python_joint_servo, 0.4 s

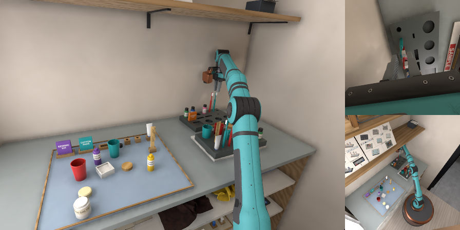R joints 27 37 41 0 102 -121, 883 -418 199, 0 0 -100, -100 -7 0, 22. Camera -88 405 557, 81 -41 -42, -43 -90 5
arm.servo_j([0.469, 0.640, 0.720, -0.005, 1.779, -2.115])
arm.gripper.move(0.022)

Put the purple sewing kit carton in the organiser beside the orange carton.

arm.servo_j([0.393, 0.552, 0.769, -0.006, 1.818, -2.039])
